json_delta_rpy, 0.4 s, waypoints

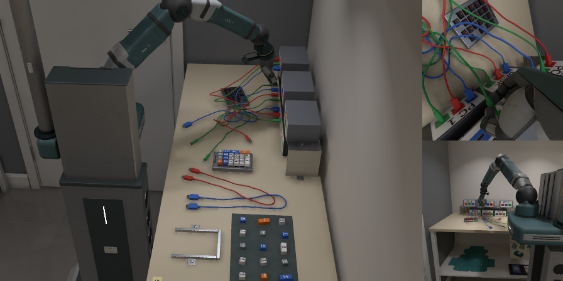R 359 -575 133, -41 -46 -79, 87 5 -48, 1, tips 18 35 106, 19 56 108, 7 46 62. Base. Camera -1397 -424 1184, 80 4 -60, 6 -100 0

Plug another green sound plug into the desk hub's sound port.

{"arm": {"position": {"x": 0.6, "y": -6.6, "z": -0.2}, "rotation": {"roll": 0.0, "pitch": -0.1, "yaw": 0.0}, "grip": 0.00, "thumb": {"thumb_x": 0.1, "thumb_y": 5.4, "thumb_z": -2.1}, "index": {"index_x": 1.0, "index_y": -6.2, "index_z": -4.0}, "middle": {"middle_x": 0.0, "middle_y": 0.0, "middle_z": -0.1}}}
